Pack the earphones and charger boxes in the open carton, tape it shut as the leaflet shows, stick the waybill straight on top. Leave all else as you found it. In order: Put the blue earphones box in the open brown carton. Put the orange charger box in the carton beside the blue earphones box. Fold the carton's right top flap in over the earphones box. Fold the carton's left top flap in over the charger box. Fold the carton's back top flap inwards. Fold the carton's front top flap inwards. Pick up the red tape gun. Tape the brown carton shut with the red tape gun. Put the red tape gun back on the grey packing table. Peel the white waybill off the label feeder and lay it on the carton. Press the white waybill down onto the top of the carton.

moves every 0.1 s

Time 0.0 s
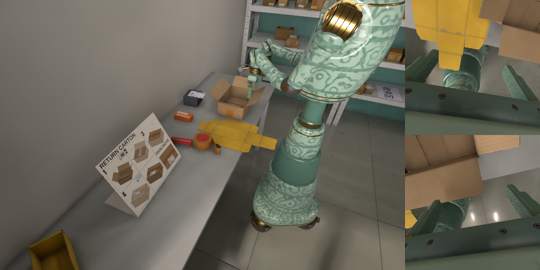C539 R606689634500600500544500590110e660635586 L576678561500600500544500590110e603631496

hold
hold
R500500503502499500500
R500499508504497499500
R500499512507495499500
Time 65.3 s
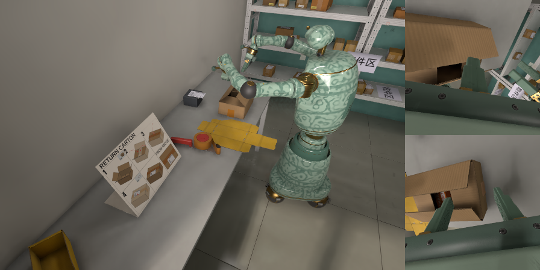C539 R575686666464593494537520591070e660647698 L549691627525582552534442574000e564656534

R483488537526504503500
R490492521515502502500
hold
hold
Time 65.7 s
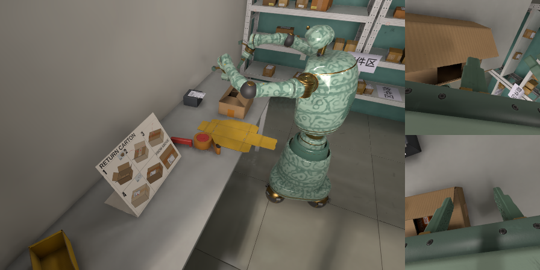C539 R570683676462591517540500592070e658643694 L549691627525582552534442574000e564656534

hold
hold
hold
R501501500
hold
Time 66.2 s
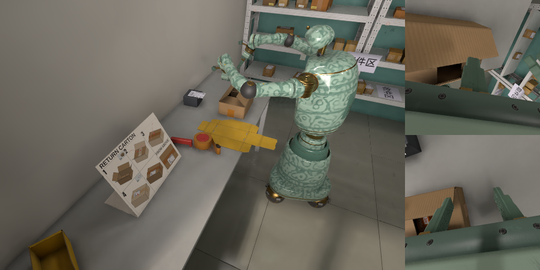C539 R570683676461591517540500592070e658643694 L549691627525582552534442574000e564656534

hold
hold
B499501500
B497505501
B494511502
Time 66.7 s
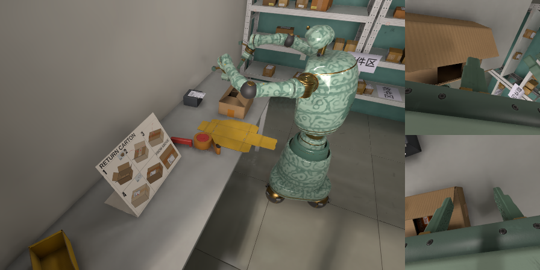C539 R570684676461591517540500592070e657643693 L549691627525582552534442574000e564656533

B490519504
B486525506
B483531507
B480535508
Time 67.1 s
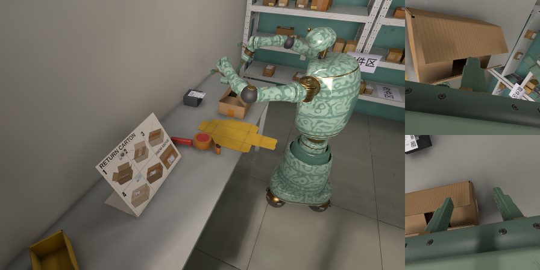C539 R567684662461591516538500592070e654643682 L547691613524582553533442575000e563656520

B478540508
B476543509
B475545510
B474546510
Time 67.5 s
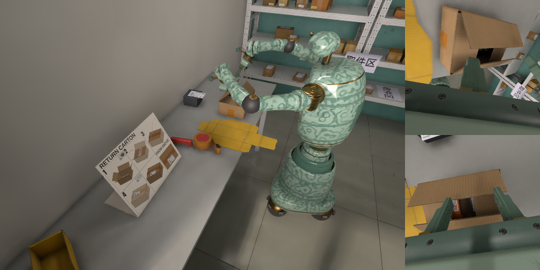C539 R562684639461591515536500593070e648643660 L543691589523582553531442575000e562656496

B474547510
B475545510
B476543510
B477540509
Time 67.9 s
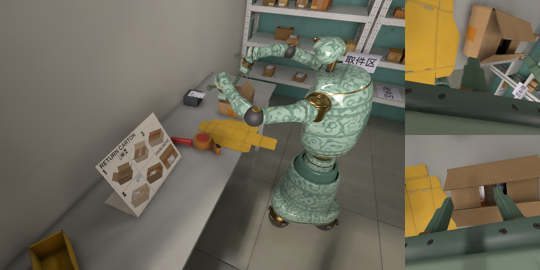C539 R557684616460591514533500594070e643643637 L540691566521581554529442576000e561656470

B480536508
B483531507
B487525505
B490518504
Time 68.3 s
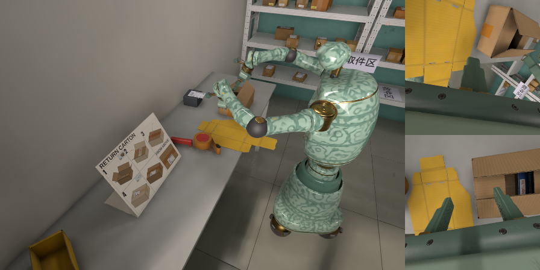C539 R554684594460591514531499595070e639643621 L537691544520581554527442577000e561657452

B494511502
B497505501
B501507501
B505515504
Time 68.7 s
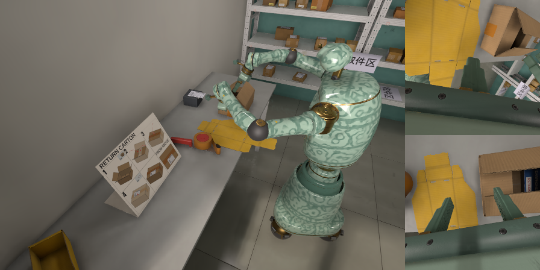C539 R553683590460591513531500595070e638643617 L537691540520582554527442577000e561657448

B508528506
B511539508
B514548509
B517555511
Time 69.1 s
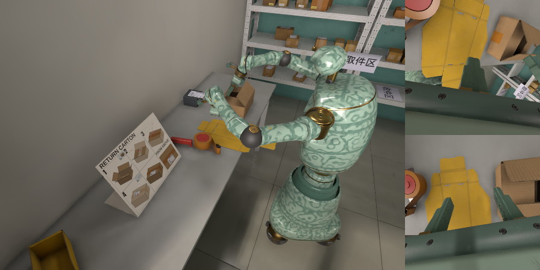C539 R540683577460591512528500596070e624643605 L524691526518582555525442578000e550656435

B518560513
B518564514
B518565513
B519563513
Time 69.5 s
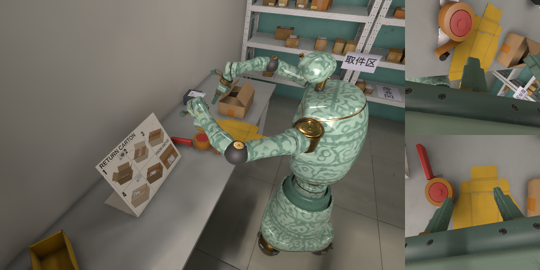C539 R516684552459591511525500597070e600643584 L503691501516582556522442578000e533656411

B518560512
B516554511
B513546510
B511536508
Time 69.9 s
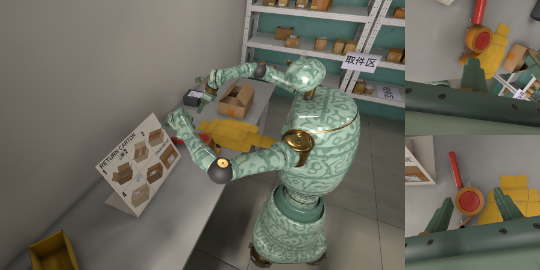C539 R499684533459591510522499598070e580643565 L487691481515581556520442579000e518656390

B507526506
B504514503
hold
hold
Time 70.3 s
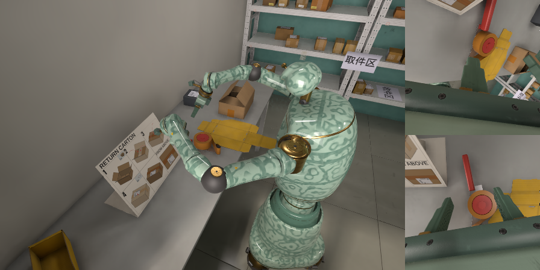C539 R491684523459591509521499598070e573643559 L480691471514581556519442579000e514656383

hold
hold
hold
hold
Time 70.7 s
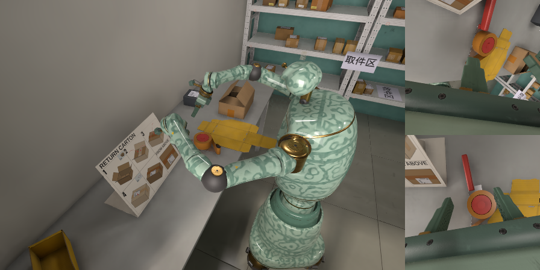C539 R491684524459591509520500598070e573643559 L480691472514582556519442579000e514656383

hold
R498520497500500500486
R496541494
R495552492
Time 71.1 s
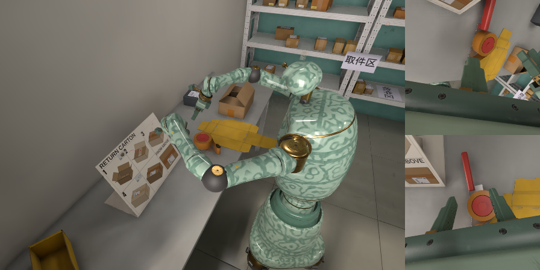C539 R490692523459591509521500598056e572648559 L481691472514582556519442579000e514656383

R495550493
R496549493499501501500
R495549493
R491548496
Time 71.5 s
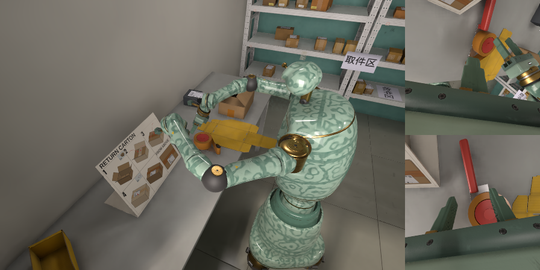C539 R488713520459591509522500598056e570660556 L481691472514582556519442579000e514656383

R488545498
R492527500
R497509500
hold
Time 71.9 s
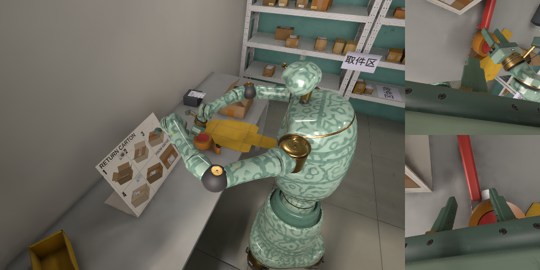C539 R484726520459591509522500598056e568668552 L480691472514582556519442579000e514656383

hold
hold
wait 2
R500498501
hold
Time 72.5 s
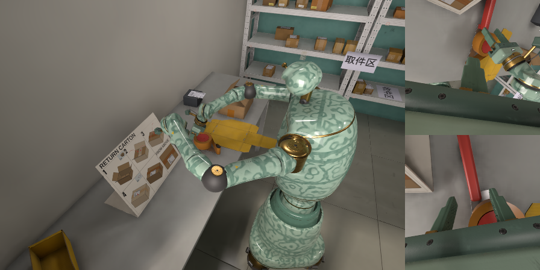C539 R484726520459591509522500598056e568668552 L480691472514582556519442579000e514656383

hold
hold
R494511502500499500500
R487522505501498500500
R486525504
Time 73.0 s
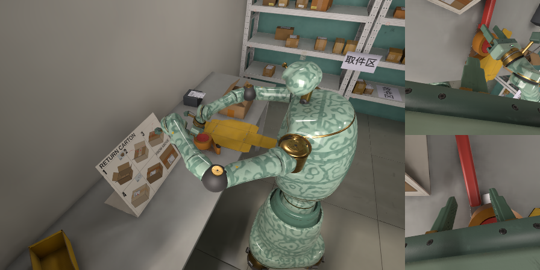C539 R481730521459591509520500598056e568671549 L481691472514582556519442579000e514656383

R489521502500499501500
R491519501
R492518501
R494511501
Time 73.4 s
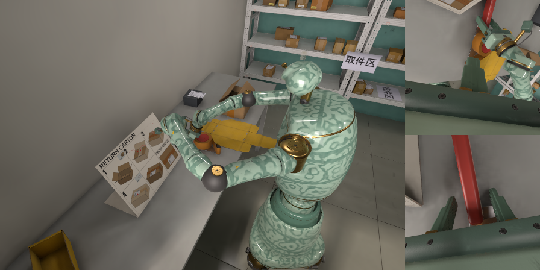C539 R478738522459591508520500598056e566676543 L481691472514582556519442579000e514656383

hold
hold
hold
R500499500500500500460 L505500511503510506540
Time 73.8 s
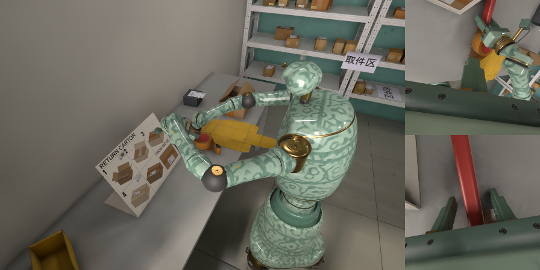C539 R477740522458591508520500598056e566677542 L481691472514582556519442579000e514656383

R500499500500500500460 L509500523506519513540
R501499500500500500460 L512500529507523516540
R501499500500500500478 L512499529508524516540
L512499528508524516540
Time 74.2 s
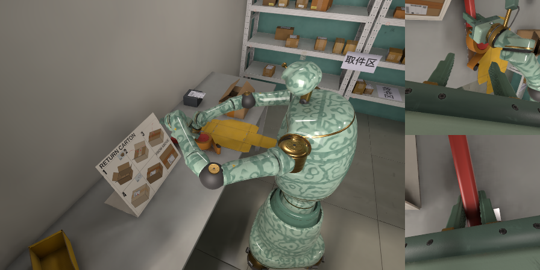C539 R476740522459591508520500598022e566677542 L484691483516579559553443562075e512660389

R500497500 L512499528508523516515
R500483500 L512499528508523516500
R501467500e498479509 L512499528507523516500
R502458501 L513499528507523516500
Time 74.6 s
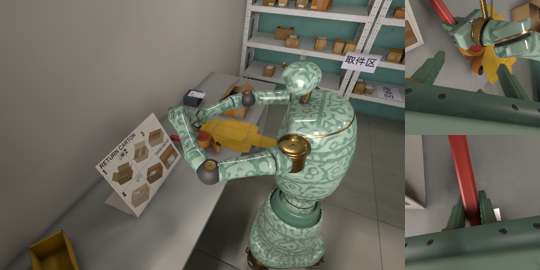C539 R476736522458590508520500598022e566673544 L488691493518576562579451537090e510664398

R504457503501500500500 L513500527508523516500
R509455512503500505500 L512499527508524516500
R515454522505500511500 L512499528508524516500
R522455532507501516500 L513499528507523516500
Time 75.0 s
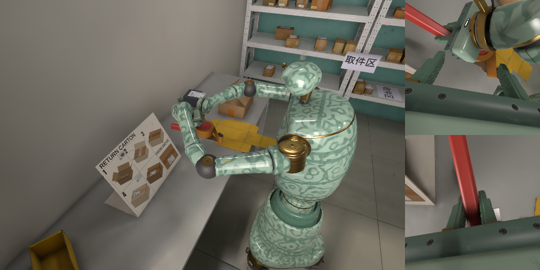C539 R479716527450586512520498598022e570663556 L494691506523574563596473497090e509668408

R526454538509501520500 L513500527508523516500
R528454540509500521500 L513500527508523516500
R528453541509500521500 L512500525507522515500
R528453542509501522500e544490540 L508499516504513509500
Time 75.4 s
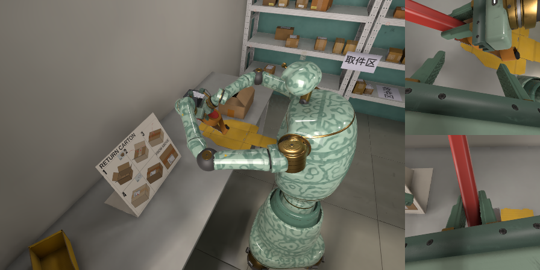C539 R490697543426564522522492597022e586657578 L499691518528573562592497462090e509670420

R528452541510501522500e545493535 L503499505502504503500
R529452539510501522500e547497531
R529451540510501522500e549501527
R529451540509501522500e550503523
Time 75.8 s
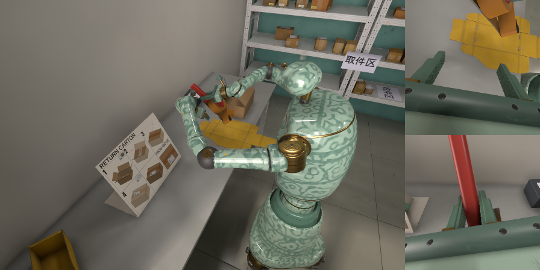C539 R500679558412537529526487596022e606656591 L499691519528573562591500459090e510671421

R529451540509501522500e550504519
R529452539510501522500e551504516
R530451539510501523500e549504511
R532450539510501523500e547505507
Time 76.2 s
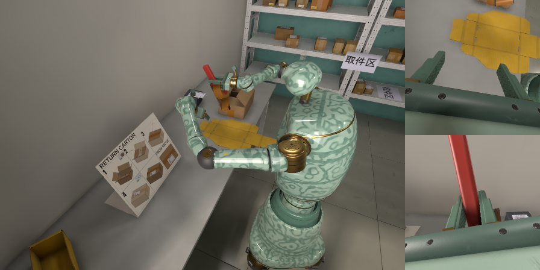C539 R514657578406497533533484593022e627658598 L499691520528573562591500459090e509671421

R532450539510501523500e545505504
R532451539510501523500e540504501
R530454535510501521500
R520471521507501513500
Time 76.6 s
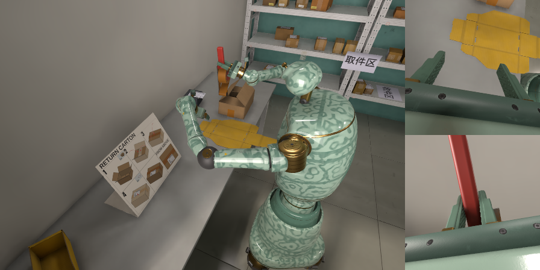C539 R527637594413463532540483590022e644659599 L499691520528573562591500459090e510671421

R508489507
hold
hold
hold
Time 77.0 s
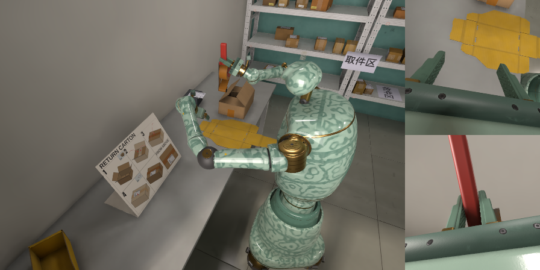C539 R529635596415459531541483589022e646660599 L499691520528573562591500459090e510671421

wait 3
R501498499
hold
hold
B499498500
B496492500
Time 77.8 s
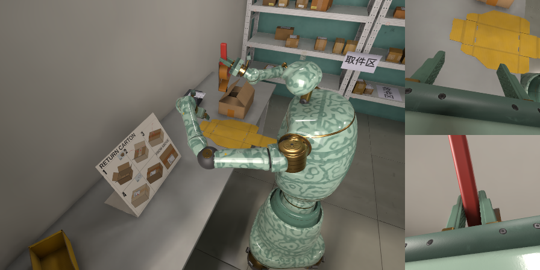C539 R529635596414459531541483589022e646660599 L499691520528573562591500459090e510671422

B492483501
B487474501
R503498501 B483466501
B480461501
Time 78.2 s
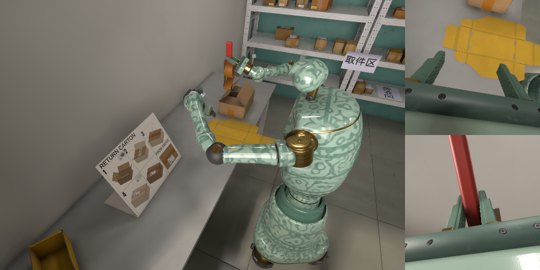C539 R540635604414459531541483590022e654660606 L510691527528573562591500459090e519671428

B479457501
B479456501
B479456501
B480459501
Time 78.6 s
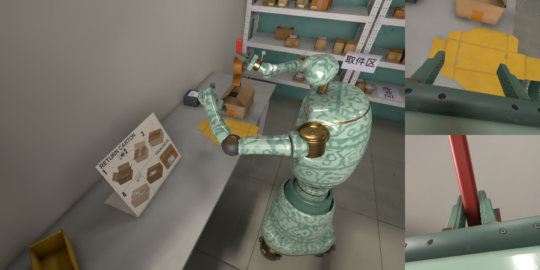C539 R554635615414459531541483590022e670660619 L524691538528573562591500459090e535671440

B482463501
B485470501
B489479501
B493487501
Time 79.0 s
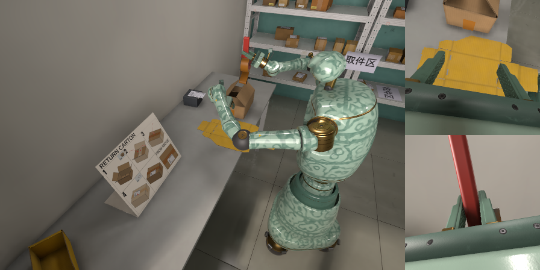C539 R566635624414459531540483590022e681660628 L536691547528573562592500460090e546671449

B498493500
B502488500
B506476500
B508461501
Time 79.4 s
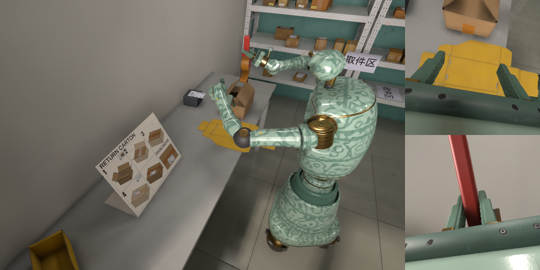C539 R566634627414459531540482590022e683660633 L537691551528573563592500460090e549671454

B510449500
B511443501
B511442501
B511444501
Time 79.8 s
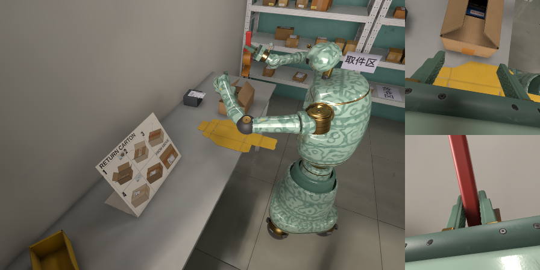C539 R573635654414459530540483590022e689660656 L544691577528573563592500460090e555671476

B510450500
B508461500
B504476500
hold
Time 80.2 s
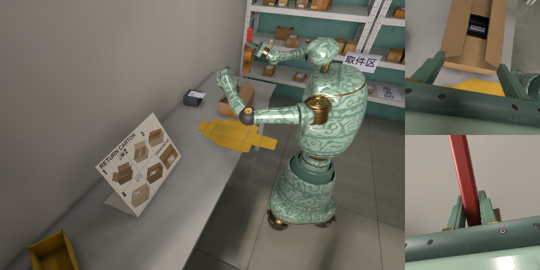C539 R577635669414459530540483590022e693660672 L548691592528573562592500460090e559671493

hold
hold
hold
hold
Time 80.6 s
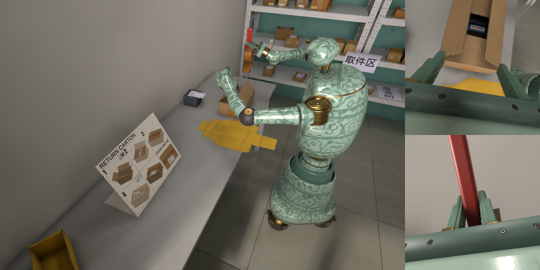C539 R577635667414459530540483590022e693660672 L547691591528573563592500460090e559671493

hold
hold
hold
hold
R501514498 L509510514
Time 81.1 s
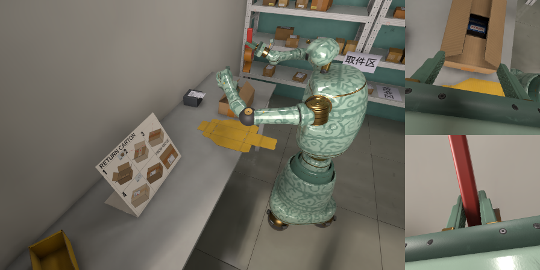C539 R577635668414459530540483590022e693660673 L547691591528573563592500460090e559671493

R501530496 L517522528
R501539496500499500500 L520529534500499500500
R501537496 L517527529
R501537495 L511523518
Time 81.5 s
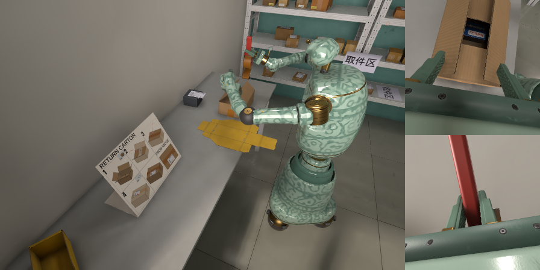C539 R577649666414459530539483590022e693665672 L554702603527573563592500460090e562676502

R501535495500499500500e495509499 L505519508
R500522497 L502518502
L501519500
L500521499
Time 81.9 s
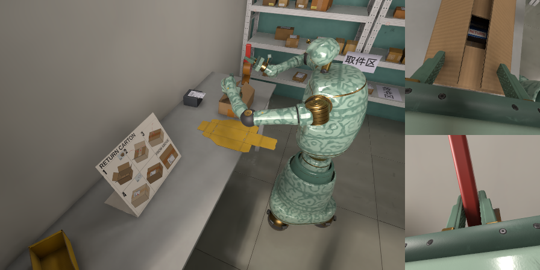C539 R577659665414458529539483591022e691667672 L556710605527573563592500460091e563681504

R500498500501500500500 L500521499
L500521499
L500522499
L500516499
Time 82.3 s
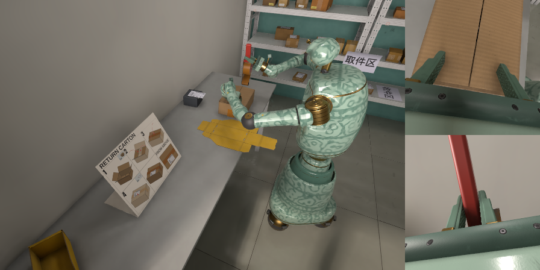C539 R577659665414458529539483591022e691667672 L556717606527572564592500460089e565685504

hold
hold
hold
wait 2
R499499501
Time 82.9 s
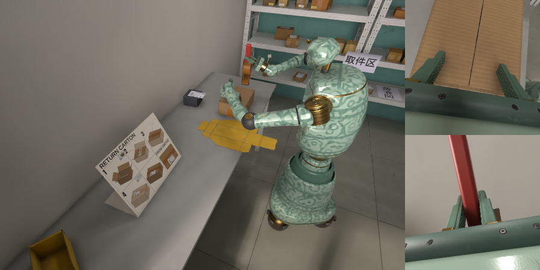C539 R577659665414458529539483591022e691667672 L556717606528572564592500461089e565685504

hold
hold
hold
R498511502499500500500
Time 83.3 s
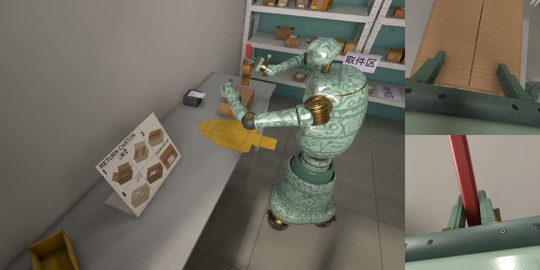C539 R577659665414458529539483591022e691667672 L556717606528572564592500461089e565685504

R496523504498500501500
R496529506497500501500
R496528504497500501500
R495520497
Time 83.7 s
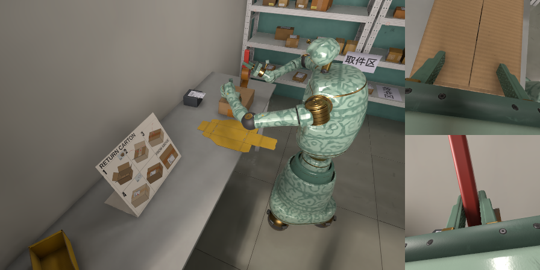C539 R575670667414458530539487591022e688672671 L556717606528572564592500461089e565685504

R493512488
R493505485
R493501485e489502500
R494498486497499501500e490500500
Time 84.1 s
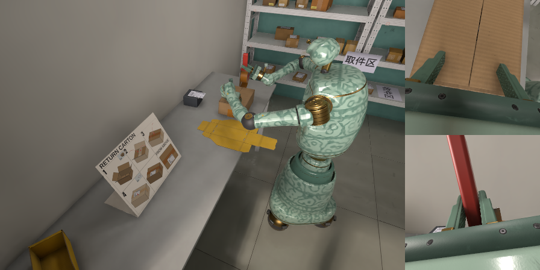C539 R573674662414458530539484591022e684675671 L556717606528572564592499461089e565685504

R494495488
R496491491
R497486493497499501500
R496482493
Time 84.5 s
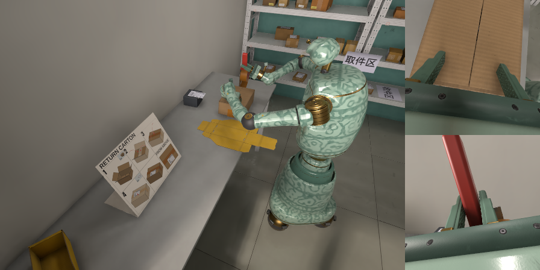C539 R571670659414459529539483591023e683674671 L556717606528572564592499461090e565685504

R496480493498500502500
R495481489499500501500
R493482485502499499500
R490486477507499497500
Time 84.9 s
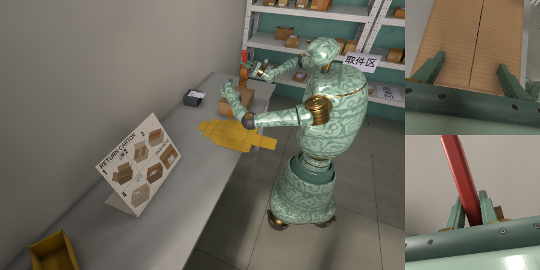C539 R569663655413459527538477590024e681672671 L556717606528572564592500461090e565685504

R487490470512499496500e483494499
R485498466515499494500e479494498
R485502464516499493500e478495497
R485509463517499492500e477498496
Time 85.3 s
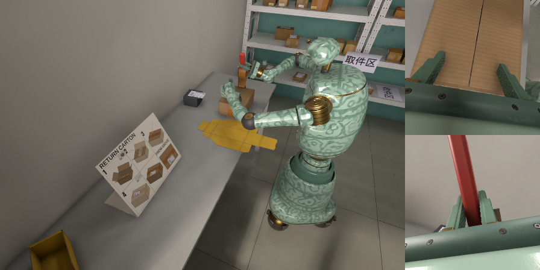C539 R564662642410461519535457583022e673669671 L556717606528572564592500461090e565685504

R485511466516499492500e478499495
R490508478510500495500e485500496
Re493499498
hold
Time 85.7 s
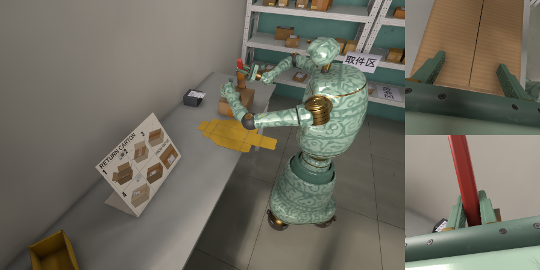C539 R560665633407466513532442575022e667669669 L556717606528572564592500461090e565685504

hold
hold
L501508499e496489497
Le492477495
Le491472496
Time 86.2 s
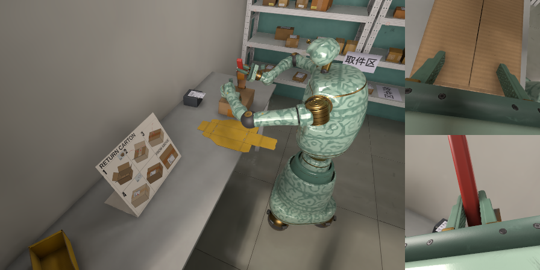C539 R560665633407466513532442575022e667669669 L555717606528572564592500461090e563681503

L501508500e492472498
Le494473500
Le496473502
L502508500e498473504
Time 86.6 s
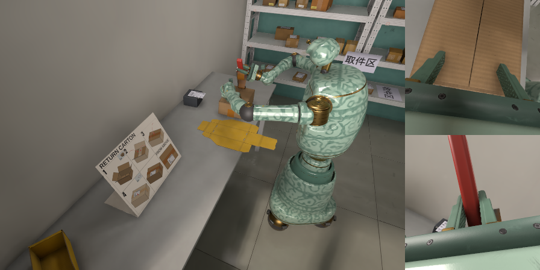C539 R560665633407466513532443575022e667669669 L555717605528572564592499461090e560669502

Le499474506
Le500476507
hold
hold
